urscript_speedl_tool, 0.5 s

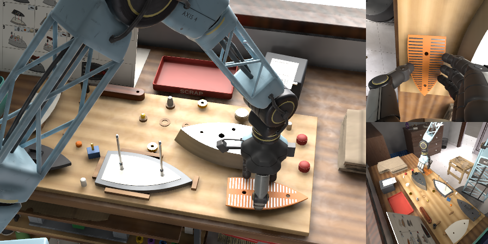R 162 1036 822, 0 100 1, 12 -1 99, 62, tips 0 -43 176, 30 42 178, 0 42 178, -30 39 178. Base. Camera 1088, -1 71 71, 100 2 0

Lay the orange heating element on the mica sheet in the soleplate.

speedl(in_tool([0.003, 0.001, -0.082, 0.00, 0.00, 0.00]), a=5)
rq_move(177)
set_thumb([0.000, 0.000, 0.000])
set_index([0.000, 0.000, 0.000])
set_middle([0.000, 0.000, 0.000])
set_ring([0.000, 0.000, 0.000])
set_base([0.000, 0.000, 0.000])
